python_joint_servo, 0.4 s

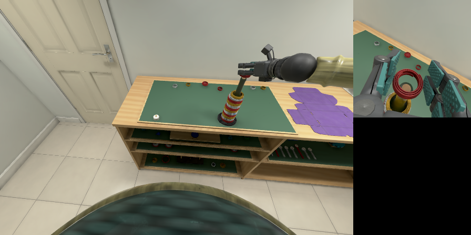R joints 145 64 37 128 46 34 73, 752 -273 369, 85 27 -46, 31 -95 0, 51. Torso joints 660. Base. Camera 128 6 687, 67 6 -74, 8 -100 0
arm.servo_j([2.538, 1.115, 0.642, 2.229, 0.801, 0.594, 1.269])
arm.gripper.move(0.051)
torso.move(0.660)
base.move(0.000, 0.000, 0.000)

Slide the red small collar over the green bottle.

arm.servo_j([2.533, 1.121, 0.638, 2.231, 0.792, 0.596, 1.269])
arm.gripper.move(0.049)
base.move(0.000, 0.000, -0.001)
